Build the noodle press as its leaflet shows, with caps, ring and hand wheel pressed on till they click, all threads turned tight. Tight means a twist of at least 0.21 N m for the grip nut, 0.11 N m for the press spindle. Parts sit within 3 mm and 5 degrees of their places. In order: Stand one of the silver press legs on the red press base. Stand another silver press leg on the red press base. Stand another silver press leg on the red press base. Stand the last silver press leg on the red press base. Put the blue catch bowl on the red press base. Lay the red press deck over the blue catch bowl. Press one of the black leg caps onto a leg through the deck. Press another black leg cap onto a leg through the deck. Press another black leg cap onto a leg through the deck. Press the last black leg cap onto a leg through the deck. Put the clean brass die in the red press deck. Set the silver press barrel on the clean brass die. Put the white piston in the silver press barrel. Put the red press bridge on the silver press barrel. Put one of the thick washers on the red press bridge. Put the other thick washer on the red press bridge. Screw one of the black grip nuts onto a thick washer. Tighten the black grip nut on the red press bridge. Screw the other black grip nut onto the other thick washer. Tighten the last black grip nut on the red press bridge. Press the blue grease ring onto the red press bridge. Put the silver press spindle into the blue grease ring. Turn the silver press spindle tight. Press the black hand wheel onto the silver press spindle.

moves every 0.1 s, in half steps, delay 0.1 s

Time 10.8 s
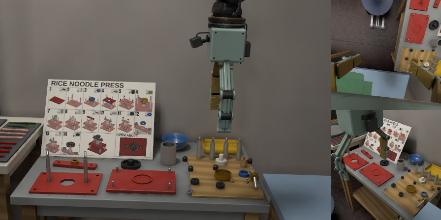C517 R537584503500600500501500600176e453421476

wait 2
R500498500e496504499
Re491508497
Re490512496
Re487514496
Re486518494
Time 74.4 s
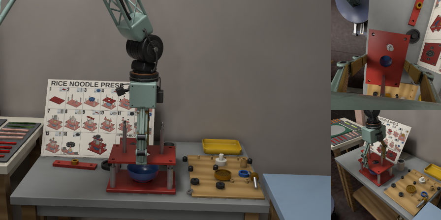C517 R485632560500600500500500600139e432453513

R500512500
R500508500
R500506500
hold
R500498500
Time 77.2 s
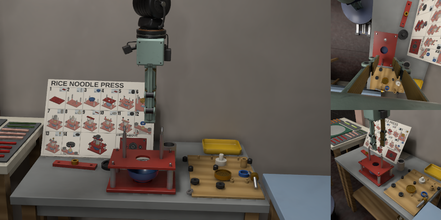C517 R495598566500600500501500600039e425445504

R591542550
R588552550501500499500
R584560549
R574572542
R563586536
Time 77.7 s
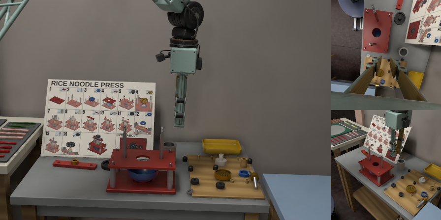C517 R518610579498600499501501600034e445463518

R545600525
R526604514
R511596506
R504582501
R501560499
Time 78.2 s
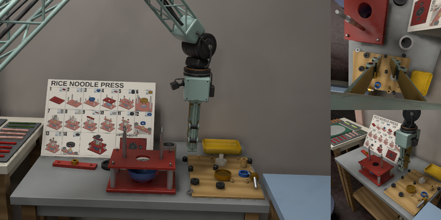C517 R526636584499600499501501600034e457478527

R501538499
R499516499
R500506500
hold
hold
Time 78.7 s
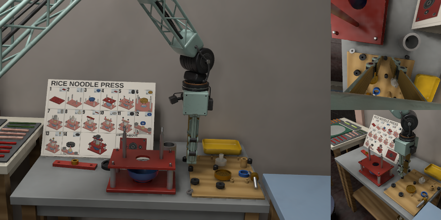C517 R526643583500600500501500600034e458479528

hold
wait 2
R499510499
R499522499
R499530499
R499532499
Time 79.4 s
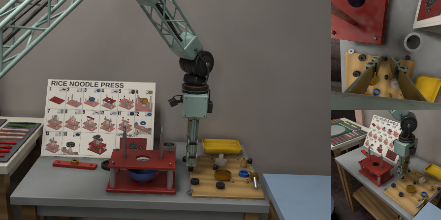C517 R526647583500600500501500600034e460481529

R499526499
R500518500
R500508500
hold
hold
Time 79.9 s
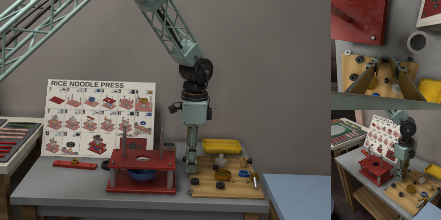C517 R526651583500600500501500600034e461484530

R500498500500500500474
hold
hold
hold
hold
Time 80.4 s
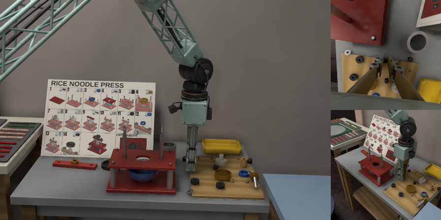C517 R526651583500600500501500600016e461483530

hold
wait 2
R500482500
R500460500
R500432500
R500414500
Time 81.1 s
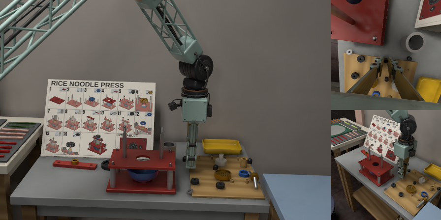C517 R526645583500600501501499600016e458479527

R500398500
R500394500
R497396497
R490400493
R469408480499498501500
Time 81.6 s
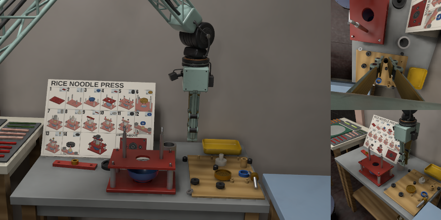C517 R526617583501600501501499600016e448465519

R445424468
R426446458499496501500
R416468451
R409484447497496503500
R408492446
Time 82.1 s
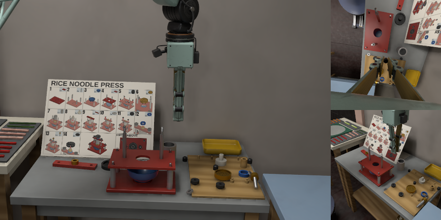C517 R508601572502600501498499600016e430449507

R408496446497496506500
R408496446497496506500
R408498446497496506500
R406500444
R409510447497496503500
